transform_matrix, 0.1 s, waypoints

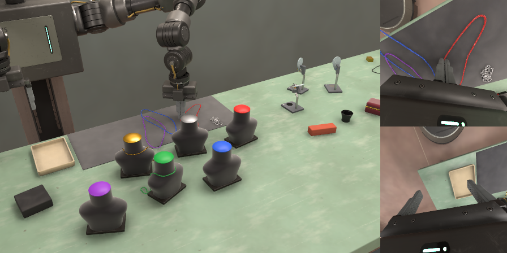R 449 -82 153, 0 0 -100, 0 100 0, 110. L 474 435 12, 0 0 -100, 54 84 0, 0. Camera 1556 20 684, -79 32 -53, 40 92 -3
right matrix: -1.000 0.003 0.002 0.449 0.003 1.000 0.000 -0.082 -0.002 0.000 -1.000 0.153; gripper: 0.110
left matrix: -0.839 0.545 -0.001 0.474 0.545 0.839 0.001 0.435 0.002 0.000 -1.000 0.012; gripper: 0.000

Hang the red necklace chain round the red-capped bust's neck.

left matrix: -0.840 0.543 0.000 0.477 0.543 0.840 0.002 0.434 0.002 0.002 -1.000 0.029
